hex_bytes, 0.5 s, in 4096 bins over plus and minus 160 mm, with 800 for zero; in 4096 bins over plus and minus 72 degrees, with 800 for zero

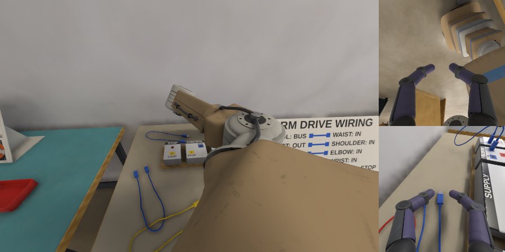R 370 470 581, 81 50 30, 35 0 -94, 29, tips 0 -23 146, 0 22 147. L -284 262 -244, 19 97 -12, 68 -4 74, 28, tips 0 23 146, 0 -22 147. Base. Head -65 38. Camera 1346, 0 62 79, 100 0 0

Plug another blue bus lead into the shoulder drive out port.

6FF7EF8D08017F07F7C4A8008008008008008007FF7FC801800800800C55800800800800800800800800800800800
